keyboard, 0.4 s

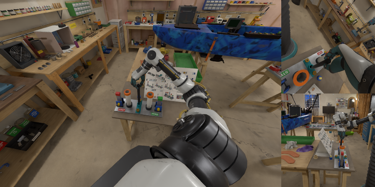R -15 436 477, 0 100 1, -94 1 -34, 11, tips 14 33 125, 25 59 126, 6 59 125, -10 43 56, -22 42 51. Base. Head -41 47. Camera 1546, 0 73 68, 100 0 0

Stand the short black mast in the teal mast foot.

> f1 s3 x11
